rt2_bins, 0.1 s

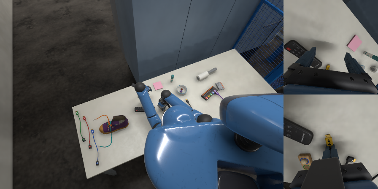R 406 281 13, -3 2 -100, 79 -61 -4, 6. L 465 435 97, 30 -12 -95, 79 -53 31, 94. Base. Camera -161 294 1250, 47 13 -87, 21 -98 -4

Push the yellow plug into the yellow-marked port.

0 130 127 139 130 127 128 254 128 128 128 128 128 128 0 128 128 128
